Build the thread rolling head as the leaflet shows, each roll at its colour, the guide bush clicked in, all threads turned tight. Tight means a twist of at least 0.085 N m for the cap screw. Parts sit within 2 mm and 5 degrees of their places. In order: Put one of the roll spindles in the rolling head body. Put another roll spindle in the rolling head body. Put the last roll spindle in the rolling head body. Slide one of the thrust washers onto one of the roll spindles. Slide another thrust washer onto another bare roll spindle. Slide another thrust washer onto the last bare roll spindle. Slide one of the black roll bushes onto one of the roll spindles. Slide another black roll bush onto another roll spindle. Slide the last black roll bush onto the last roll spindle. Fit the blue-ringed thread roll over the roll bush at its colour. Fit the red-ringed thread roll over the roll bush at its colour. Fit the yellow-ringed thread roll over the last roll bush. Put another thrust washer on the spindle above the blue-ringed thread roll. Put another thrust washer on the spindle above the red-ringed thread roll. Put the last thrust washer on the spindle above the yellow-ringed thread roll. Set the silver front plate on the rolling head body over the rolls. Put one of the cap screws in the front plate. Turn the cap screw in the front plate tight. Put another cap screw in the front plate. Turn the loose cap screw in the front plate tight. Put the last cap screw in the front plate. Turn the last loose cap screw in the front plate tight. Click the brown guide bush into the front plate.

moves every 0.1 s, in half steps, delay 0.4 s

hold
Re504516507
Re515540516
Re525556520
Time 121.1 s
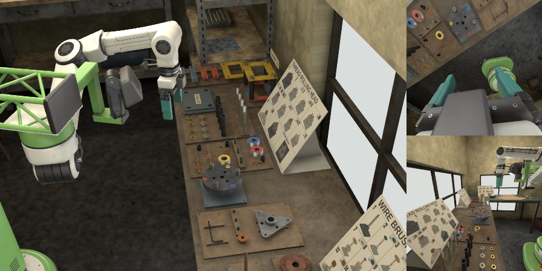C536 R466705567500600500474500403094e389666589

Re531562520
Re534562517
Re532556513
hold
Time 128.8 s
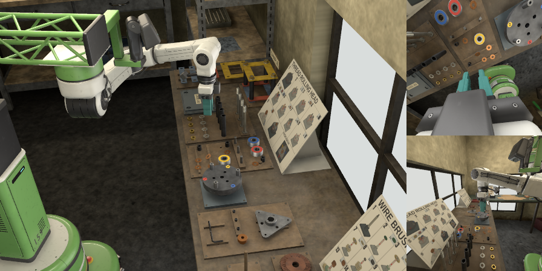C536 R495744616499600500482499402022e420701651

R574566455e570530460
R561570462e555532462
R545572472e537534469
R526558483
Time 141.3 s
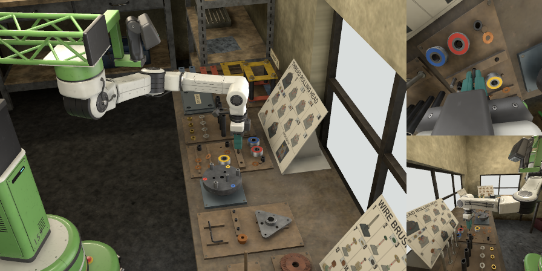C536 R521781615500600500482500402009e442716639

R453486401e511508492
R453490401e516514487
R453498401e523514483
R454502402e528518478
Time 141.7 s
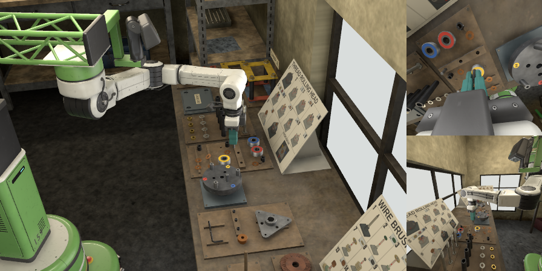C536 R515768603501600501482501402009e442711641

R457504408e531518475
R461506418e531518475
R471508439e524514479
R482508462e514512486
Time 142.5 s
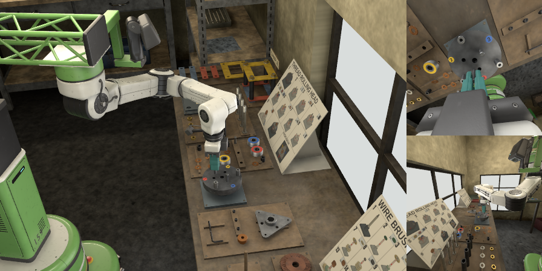C536 R497768566500600501482501402009e451717634

hold
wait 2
R500502500
R500506500
R500510500
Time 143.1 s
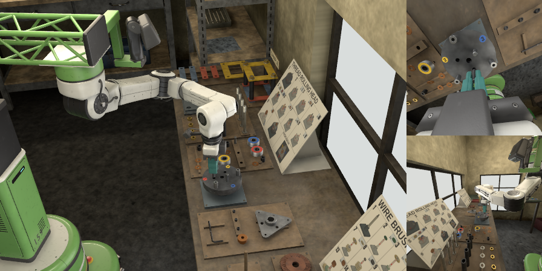C536 R496768563500600500482500402009e452717633

R500510500
R500510500
R500512500
R500512500
R500510500
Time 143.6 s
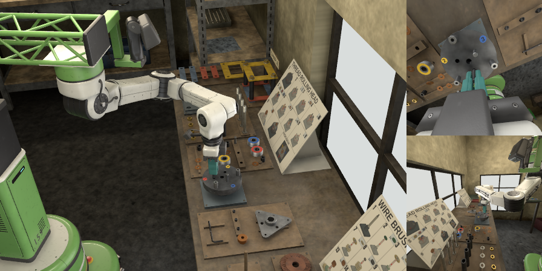C536 R496770563500600500482500402009e452718633

R500510500
R500510500
hold
hold
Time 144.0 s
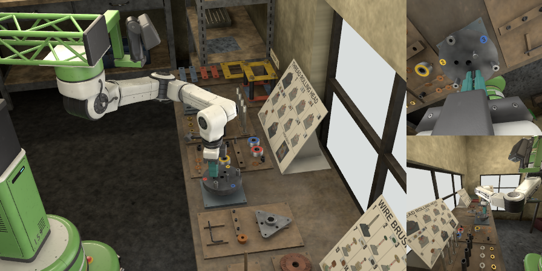C536 R496772564500600500482500402009e451720632

R500502500500500500510
hold
hold
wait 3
R500492500
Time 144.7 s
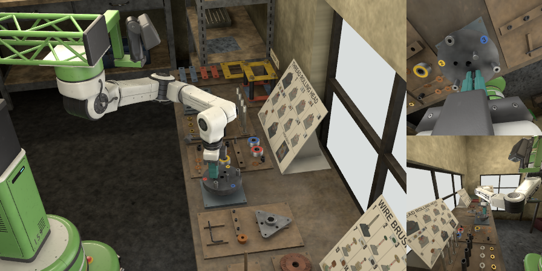C536 R496774564500600500482500402009e451720632

R500478500
R500462503
R503452509
R508456526
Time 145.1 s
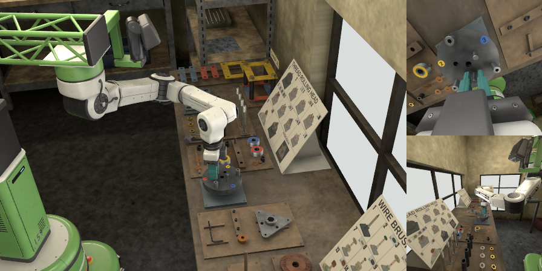C536 R496774564500600500482500402019e451721632

R518472558e474470528
R528492588500500500504
R533506602
R536514605
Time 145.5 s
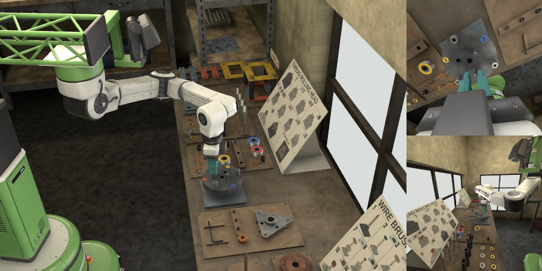C536 R496767564500600500482500402019e451717633

R536518605
R536522605e469494517
R536526605e474494514
R535526606e482496510
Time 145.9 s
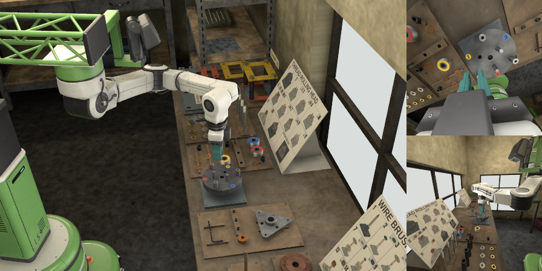C536 R502765580500600500482500402019e444713639

R535528604e489500506
R533530602e496500501
R532530595e501502499
R526528581e507502496
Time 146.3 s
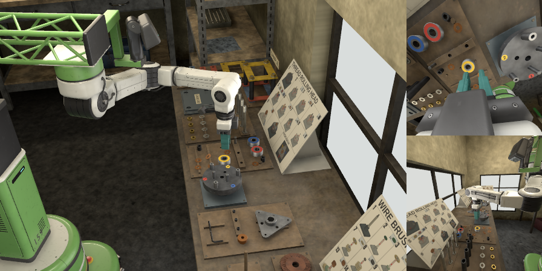C536 R509769602500600500482500402023e437713643

R518522555
R511514531
R506506511
hold
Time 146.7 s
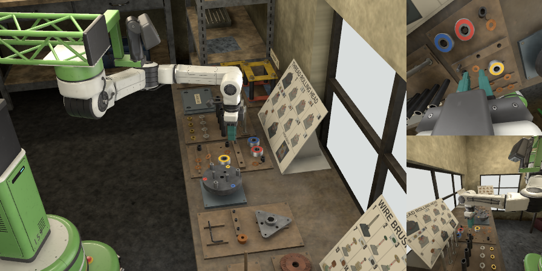C536 R516775623500600500482500402023e436713643

hold
R500500500
hold
hold
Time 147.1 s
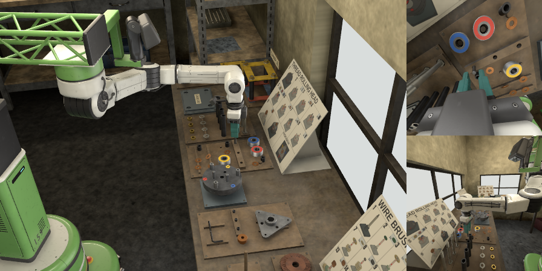C536 R519779632500600500482500402023e437713642

hold
R500512500
R500524500
R499532499
R500530500
R500524500
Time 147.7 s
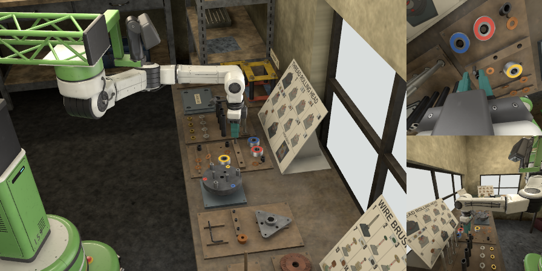C536 R519779632500600500482500402023e438713642

R500516500
hold
hold
R500498500500500500478
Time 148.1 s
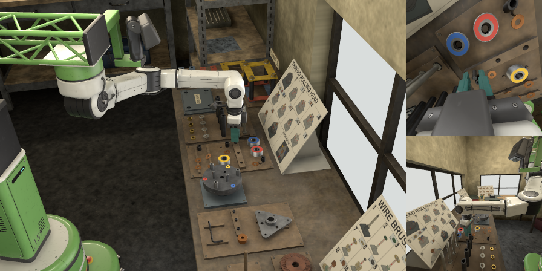C536 R519785632500600500482500402023e438717641

hold
hold
hold
hold
hold
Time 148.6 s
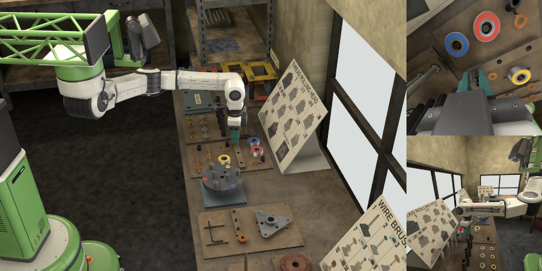C536 R519787632500600500482500402023e438718641

R500496500
R499484499
R500464497
R497436489e498466513
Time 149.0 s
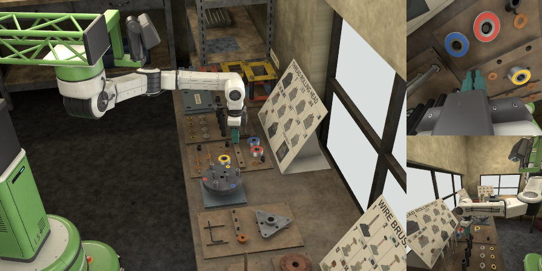C536 R519787632500600500482500402009e438718641

R493418473e500458514
R486420443e497466511
R482438416e506480503
R478460398e511492497
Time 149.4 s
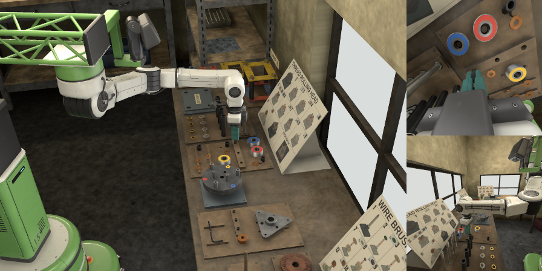C536 R519782631500600500482500402009e438716641

R477476394e516498493
R477488391e520508489
R475496389e528510483
R477502388e533516479
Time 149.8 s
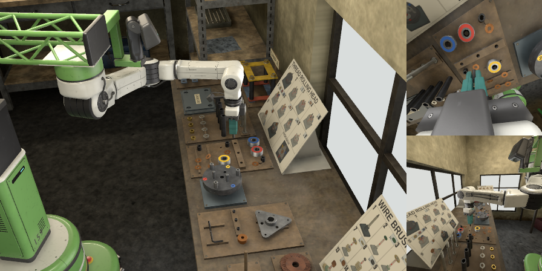C536 R516767618500600500482501402009e437709643

R477506391e537516475
R477510397e540516472
R480512408e538516471
R485512431e530514476
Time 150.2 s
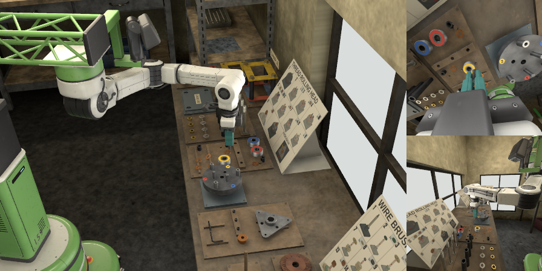C536 R511765595500600501482501402009e442710641

R492512458
R497506480
R499502493
hold
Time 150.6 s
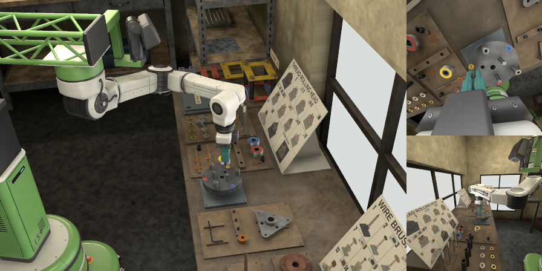C536 R507767575500600500482500402009e450713636

hold
hold
hold
hold
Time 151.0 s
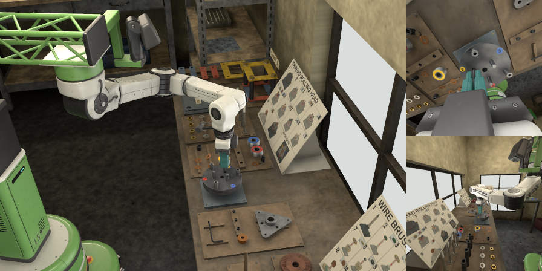C536 R506769571500600500482500402009e452715633

R500500500
R500504500
R499508501
R499512501
R500512500
R500510500
R500510500
R500510500
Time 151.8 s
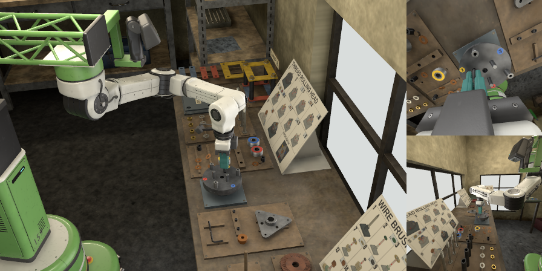C536 R506770571500600500482500402009e452715633

R500512500
R500510500
hold
hold
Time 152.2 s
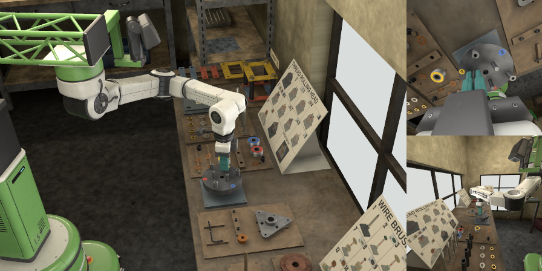C536 R506772571500600500482500402009e452717633

R500500500500500500510
hold
hold
hold
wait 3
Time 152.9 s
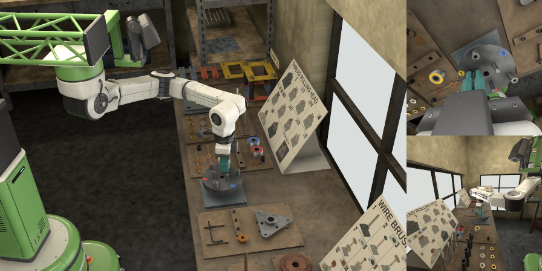C536 R506774571500600500482500402009e451718633

R499490499
R499476499
R497456503
R497444508
R488458528
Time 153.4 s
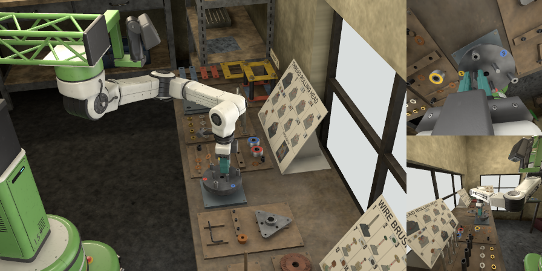C536 R506774571500600500482500402019e451718633

R476484552500500500516e454486534
R465514570e433498540
R464534577
R465554576
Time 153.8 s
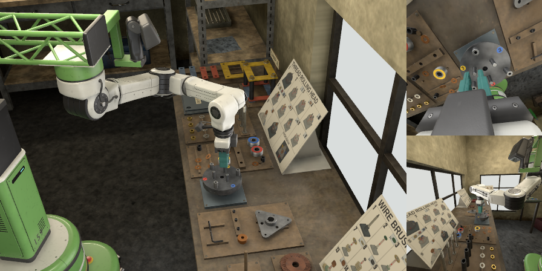C536 R506766572500600500482500402019e452714634

R467564569
R473572555
R481570541
R490558524
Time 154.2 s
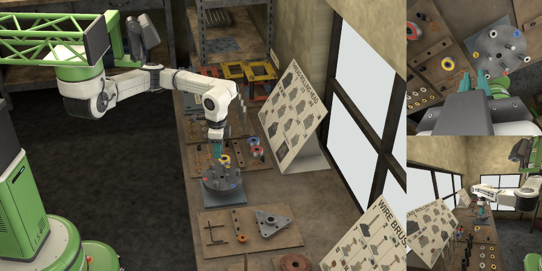C536 R500767585500600500482500402019e440714641

R494538511e489512497
R497520503e497502500
hold
hold
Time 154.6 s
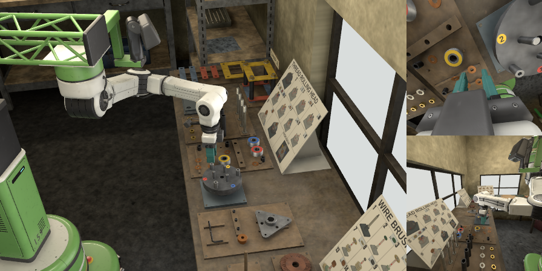C536 R494782597500600500482500402035e426721644

hold
hold
R501512499
R501522499
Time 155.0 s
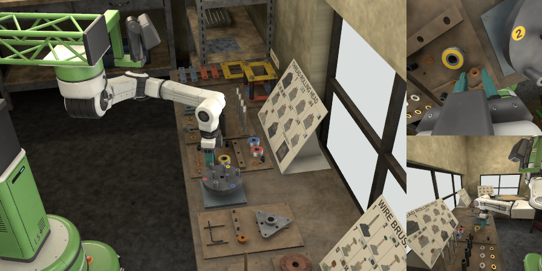C536 R494787598500600500482500402035e425723644

R500522500
R500514500
R500508500
hold
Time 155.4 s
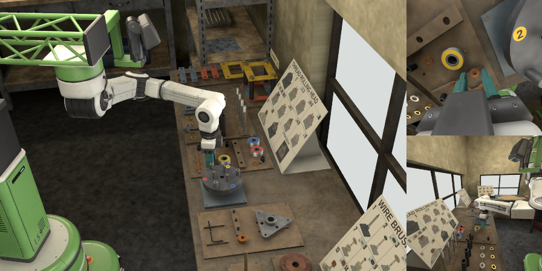C536 R494789598500600500482500402035e425723644

R500502500500500500466
hold
hold
hold
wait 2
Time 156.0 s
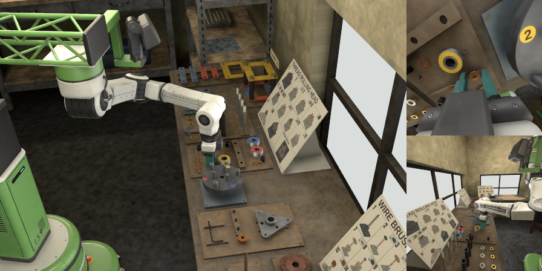C536 R494791598500600500482500402034e425725643

hold
hold
R499488499
R500472497
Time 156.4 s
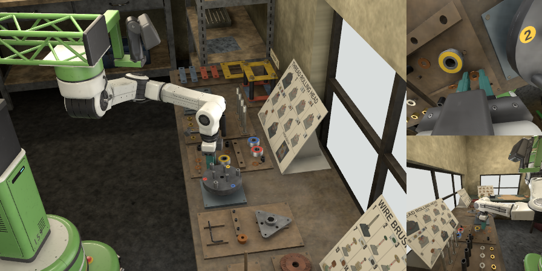C536 R494791598500600500482500402023e425725643

R503442492
R507422482
R513414462e542460500
R519422442e559462492
R526438424
R530454414
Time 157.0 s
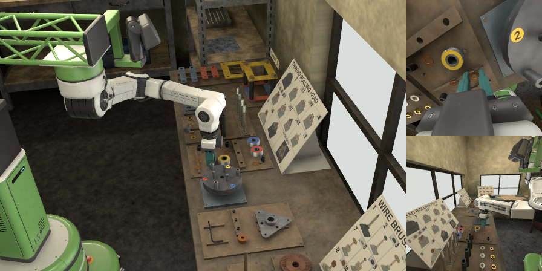C536 R494785597500600500482500402023e426722644

R533470408
R533484406
R530498408e577500447
R529506418e565502450
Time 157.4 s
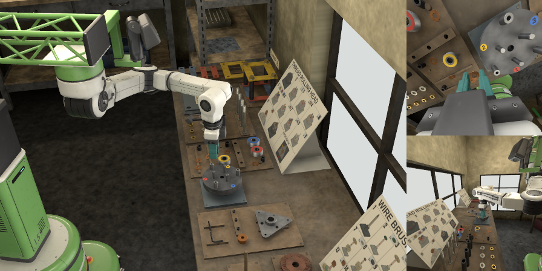C536 R498769586500600500482500402023e437715642

R520510444e544504462
R512510466
R506506486
hold
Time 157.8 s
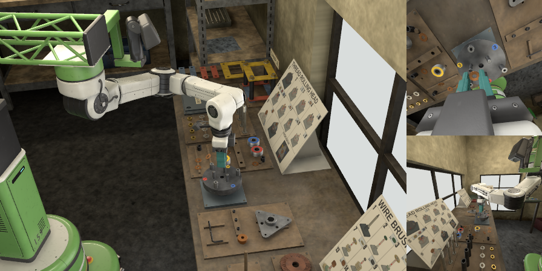C536 R505766567500600500482500402023e454715632

hold
hold
hold
hold
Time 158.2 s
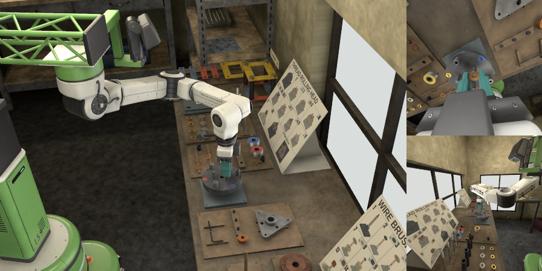C536 R508767559500600500482500402023e461716626

hold
R499500499
R499504499
R500506500
R500510500
R500510500
R500512500
R500512500
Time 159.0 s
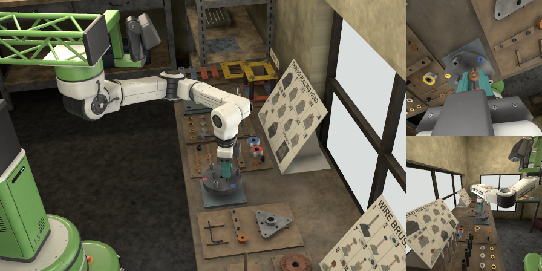C536 R508768558500600500482500402023e461716626

R500512500
R500510500
R500510500
R500512500
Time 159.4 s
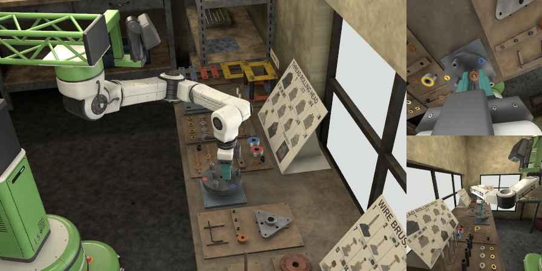C536 R508770559500600500482500402023e460717626

R500512500
R499510501
R499510501
R499512499
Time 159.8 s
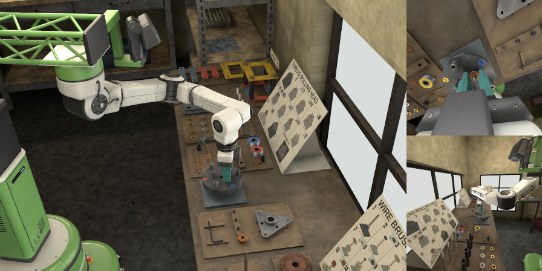C536 R508773559500600500482500402023e460718626

R499512499
R500508500
hold
hold
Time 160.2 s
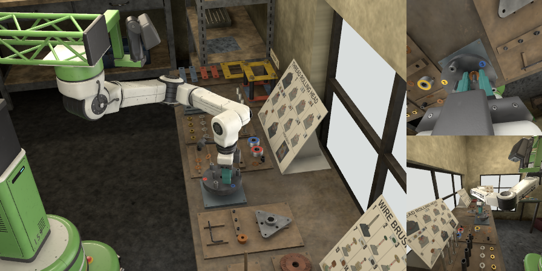C536 R508775559500600500482500402023e459720626

R500500500
hold
hold
hold
R500500500500500500510
R500500500500500500509
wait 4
R500496500
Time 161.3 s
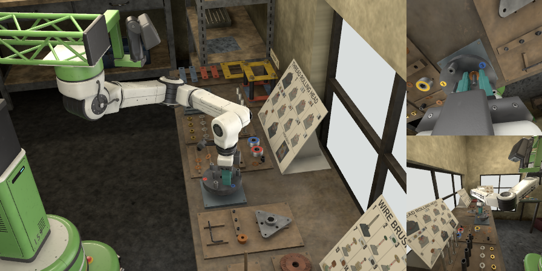C536 R508776559500600500482500402023e459721625

R500484500
R501464501
R504434507500496500500
R513418518500494500503
